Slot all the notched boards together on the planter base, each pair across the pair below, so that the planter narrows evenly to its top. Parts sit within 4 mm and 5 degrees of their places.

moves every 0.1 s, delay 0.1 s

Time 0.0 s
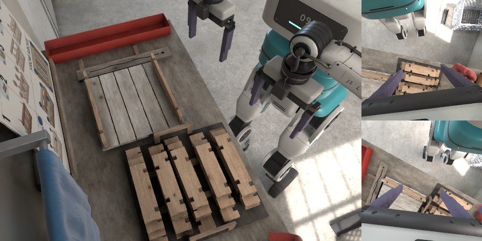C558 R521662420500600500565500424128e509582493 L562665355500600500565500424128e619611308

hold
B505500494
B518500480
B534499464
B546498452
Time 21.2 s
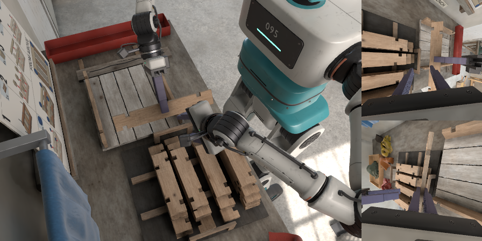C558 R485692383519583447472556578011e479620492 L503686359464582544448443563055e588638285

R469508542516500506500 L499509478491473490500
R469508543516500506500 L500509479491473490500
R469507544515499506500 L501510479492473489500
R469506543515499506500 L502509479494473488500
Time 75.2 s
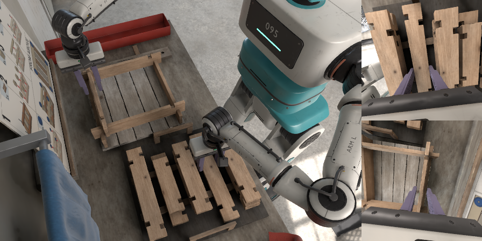C558 R427692401500600501407500464034e474619460 L523722347500600500405500467049e574646292

R512498497501508496500 L500478500500500500490
R520497494502513494500 L499466500
R527496493502517491500 L498458501499503501500e497477498
R531495492501521490500e500496497 L494464505498511505500
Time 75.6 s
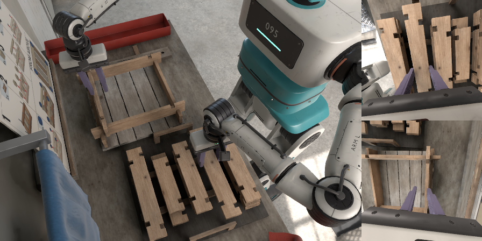C558 R434691399507600502403507479034e474619458 L523711347500600500405500468049e574642291

R533495491501523489500 L489476510498520509500
R535494490500523488500 L486485512498524512500
R535494489499523488500 L485490513499525513500
R534494489498523489500 L485491514501526513500
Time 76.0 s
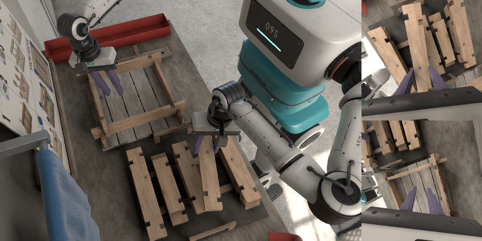C558 R448689395524597497404524512034e475618459 L518701351485599500401485497049e573636291

R534494488496523489500 L485491514502526513500
R533494487495523489500 L486491515503525513500
R533493487495523489500 L487491516504525512500
R532493487494523489500 L487491516506525512500
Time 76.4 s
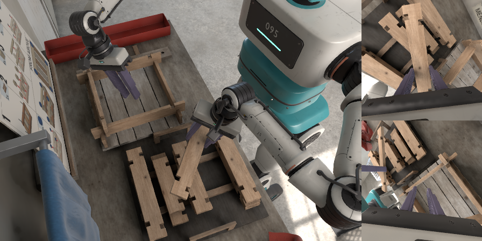C558 R463686390535592482418540542034e474619467 L512698357468594512412466534049e577636289

R531493487493523490500e504500531 L488490517507526511500
R531494486492523491500 L488490517508526511500
R530493486492523492500 L489490516509525510500
R529494487491523493500 L490490517510525509500
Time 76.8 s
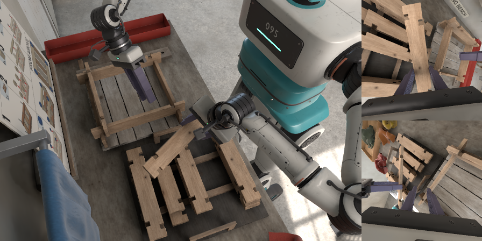C558 R479683383536582457447557563034e477620484 L506693365463584539441446561049e584640287

R528493487491522494500 L490489517510525508500
R525494489491520494500 L492490516509523507500
R520495491493516496500 L494492513508520506500e493509504
R514496493495511497500 L496495509507514504500e493506504
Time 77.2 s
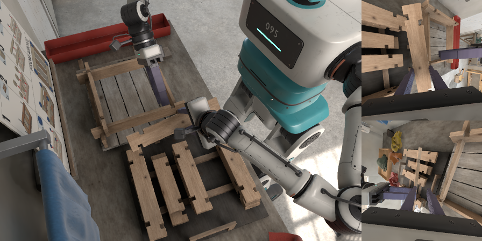C558 R489681378526573437471568568034e480620494 L503689372473574562470433568049e583645288

R509497495496507498500 L497496505505509502500
R505499498498504499500 L499498503
hold
R500500500
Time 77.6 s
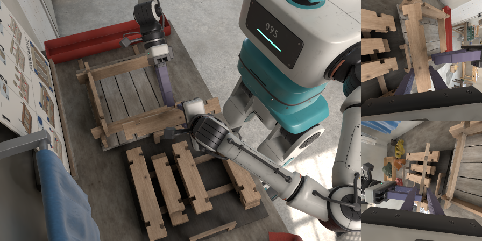C558 R492680377523571433477571567034e481619496 L502688374477571567476429567049e581646289

hold
R500501499
R503509492
R505517485
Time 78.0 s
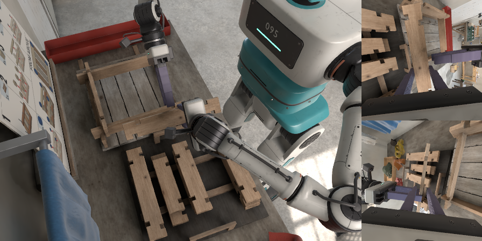C558 R492680376523571433477571567034e481619496 L502688374477571567476429567049e581646289

R506520483500499500500
R505517486499499500466 L500500500500501500500
R503510492
R501503498500500500500
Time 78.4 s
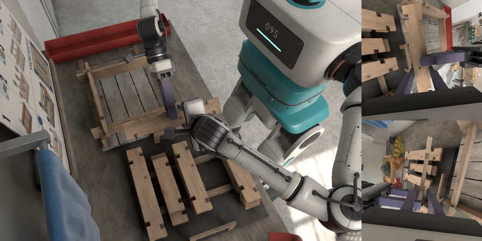C558 R494688370524570433477571566034e478621488 L502688374477571567477429567049e581646289

hold
hold
L500499499
L500499499500500500523
hold
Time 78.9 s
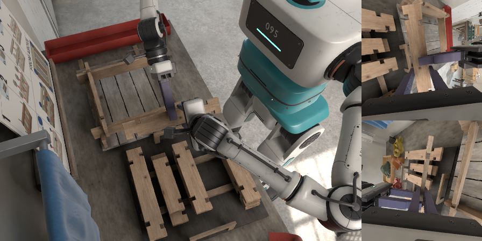C558 R494688370524570433477571566011e477621487 L502688374478571567477430567049e581647289

hold
hold
L501499499
L502495495
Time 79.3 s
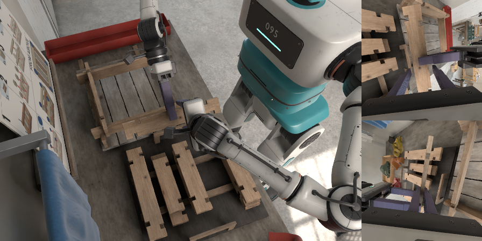C558 R494689370524571433477571567011e477621487 L502688374477571567477429567072e581646289

L503490489500499500490
R500499505502496501500 L501487483498496500500
R499499511505491502500 L498488479496492499500
R497499518508486504500 L490497478494486497500
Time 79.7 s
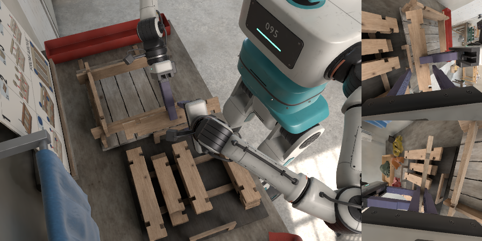C558 R494688371526572436473569567011e477621487 L502683368475572564474431567072e585643287

R498499523511481506500 L484507479492481495500
R497498526512478507500e498489489 L480512480491479494500
R495497528512477509500e499486489 L480512479490478494500
R494497529511476510500e500486490 L481512479491477493500
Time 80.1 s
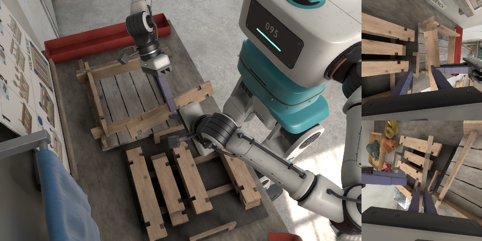C558 R493688382534584457448555565011e477618484 L495686359465581547450442564062e581638287

R494498530510476511500 L482512479492477492500
R493498529509476512500 L482511480492477491500
R492497529508476512500 L483511480493477491500e476488512
R492498529507476512500 L484511480494477490500e475490514
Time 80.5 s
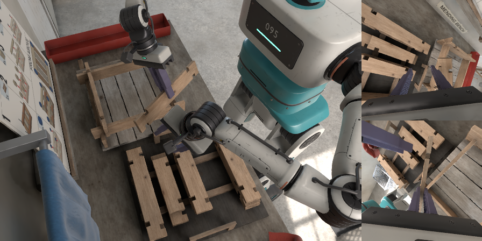C558 R490687394530594482419535547011e477613481 L487691350464590524424457548062e572634292

R492499528505475512500 L484512479495477490500e475491515
R491500529503475511500 L484511480496477490500
R491500529502474510500 L485510481497477489500
R491501528501474509500 L485510483497477489500
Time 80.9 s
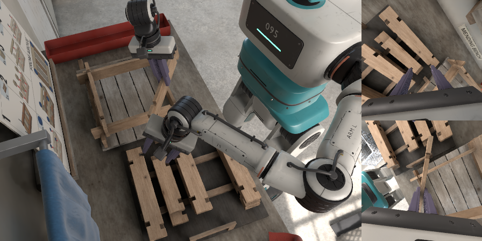C558 R487686405518598496404519519011e478611483 L481696342472596508408471524062e564631297

R491501527500474509500 L486511483498478489500
R492501526500475508500 L486511483500478489500
R493502524499477507500 L486511484501478489500
R495509517499484505500e506505516 L487510486501481491500
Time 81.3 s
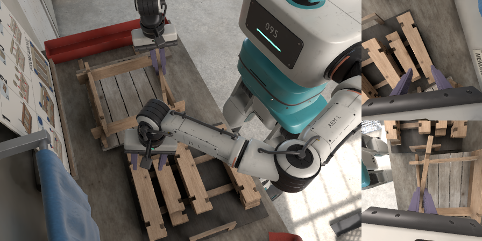C558 R483687417505600500402505480011e481612492 L475700334488599500401488492062e553632307

R497517510500491503500e502506509 L490510489501485493500
R499518503500496501500e499507502 L494511493500491496500
R500515501e499505500 L497512496500496499500
R500508500 L499508499
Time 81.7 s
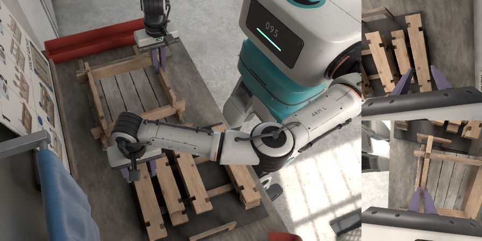C558 R481693422500600500407500464011e482615497 L471706330500600500405500469062e545634318

hold
R500500500
R500500500
hold
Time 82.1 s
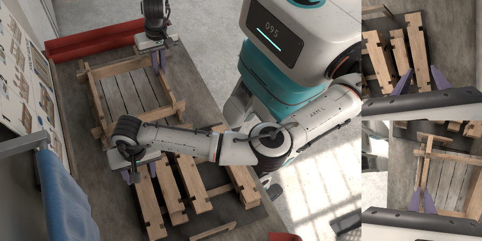C558 R481695422500600500407500464011e482616497 L471707330500600500405500468062e545635318

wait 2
R501502499 L500502500
R501505499 L500505500
R501509499 L501508500500499499500
R500511500500499501500 L501509500
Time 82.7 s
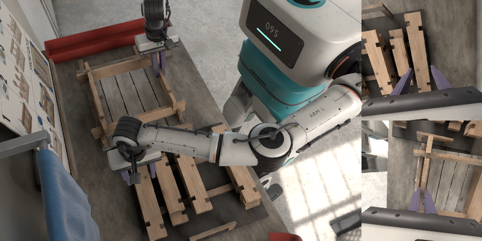C558 R482696422500600500407500464011e482616496 L471709330500600500405500468062e545635318

R500512500 L501509500
R500511500500500500500 L500508500
R500511500 L500507500
R500510500 L500505500
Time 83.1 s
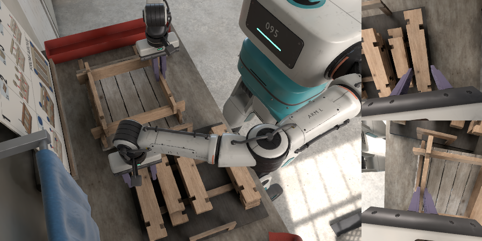C558 R482701422500600500407500463011e481618496 L471712329501600500405500467062e545637318

R500506500
hold
R500503500
hold
R500503500500500500523 L500500500500500500460
L500500500500500500460
L499500500500500500460
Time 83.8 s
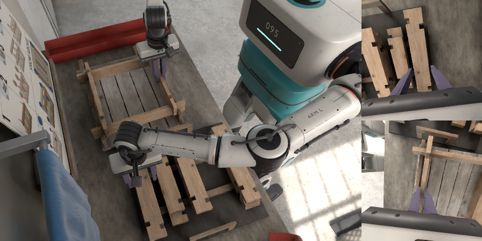C558 R482703422500600500407500463011e481619495 L471713330500600500405500467062e545638318

hold
L500500500500500500460
L500500500500500500490
R500498500 L500499500500500500490
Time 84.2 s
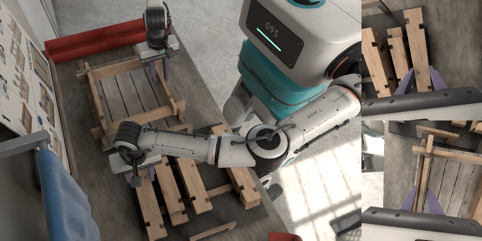C558 R482704422500600500407500463034e481619495 L471713329500600500405500467049e545638318

R500489500 L500491500500500500490
R500478499500501500500 L500481501500501501500
R501468497501504498500e502486499 L504476506499507503500
R503465494501508496500e501484492 L508476511498513506500
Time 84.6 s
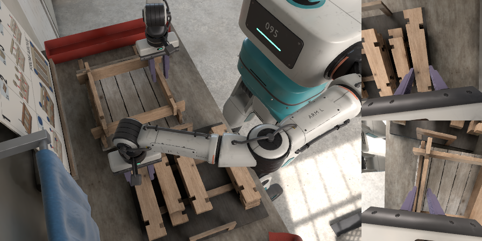C558 R482699422500600500407500464034e481617496 L471709330500600500405500468049e545636317

R506476487502515493500e497487485 L511482515498518509500e520488473
R507489481502522489500 L513489518499522511500e523492472
R508495478502525487500 L515493521500524511500
R508496478501525487500 L515492523501524511500
